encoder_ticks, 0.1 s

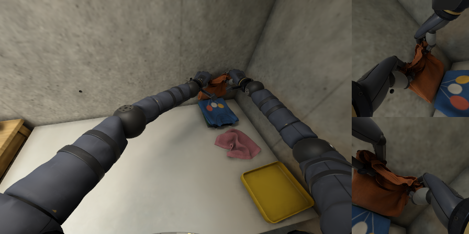R joints 54 34 -46 59 43 -18 11, 808 -295 207, 60 10 -80, 79 13 60, 0, tips 24 58 116, 20 82 129, 4 47 125, -12 69 122, -27 70 109. L joints 73 -13 -88 30 8 -15 65, 776 -172 207, 56 -23 -80, -65 47 -59, 0, tips 23 -54 117, 19 -80 129, 5 -50 127, -13 -69 122, -27 -85 110. Torso joints 738. Base. Head 0 49. Camera 129 0 667, 66 0 -75, 0 -100 0
2659,2433,1530,2721,2536,1845,2177,0,24,58,116,20,82,129,4,47,125,-12,69,122,-27,70,109,2881,1900,1050,2387,2141,1877,2789,0,23,-54,117,19,-80,129,5,-50,127,-13,-69,122,-27,-85,110,738,0,0,2048,2048,2602

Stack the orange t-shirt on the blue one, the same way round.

2610,2442,1574,2767,2477,1838,2210,0,19,69,109,20,79,129,5,37,119,-12,69,122,-27,70,109,2855,1929,1077,2461,2076,1832,2815,0,19,-65,110,20,-79,129,5,-36,119,-13,-69,122,-27,-86,110,738,0,0,2048,2048,2602
